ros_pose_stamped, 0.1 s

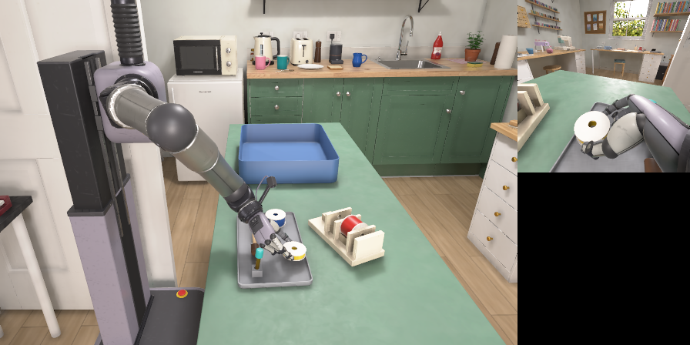R 467 -331 38, 73 -4 -68, -2 -100 3, 34, tips 13 7 105, 12 70 105, 5 38 53, -8 35 48. Base. Camera 385 -1049 583, 1 90 -43, 100 -2 -1
pose: {position: {x: 0.4672, y: -0.3305, z: 0.0381}, orientation: {x: 0.918, y: -0.006, z: 0.397, w: 0.017}}
gripper: {position: 0.0343}
thumb: {thumb_x: 0.0129, thumb_y: 0.0067, thumb_z: 0.1046}
index: {index_x: 0.0122, index_y: 0.0695, index_z: 0.1051}
middle: {middle_x: 0.0053, middle_y: 0.0376, middle_z: 0.0527}
ring: {ring_x: -0.0082, ring_y: 0.0349, ring_z: 0.0478}
base: {forward: 0.0000, left: 0.0000, turn_left: 0.000}

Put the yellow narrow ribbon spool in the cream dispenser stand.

pose: {position: {x: 0.4720, y: -0.3301, z: 0.0594}, orientation: {x: 0.932, y: 0.057, z: 0.357, w: 0.035}}
gripper: {position: 0.0189}
thumb: {thumb_x: 0.0134, thumb_y: 0.0214, thumb_z: 0.1037}
index: {index_x: 0.0137, index_y: 0.0549, index_z: 0.1037}
middle: {middle_x: 0.0053, middle_y: 0.0377, middle_z: 0.0525}
ring: {ring_x: -0.0082, ring_y: 0.0355, ring_z: 0.0472}
base: {forward: -0.0001, left: 0.0000, turn_left: 0.000}
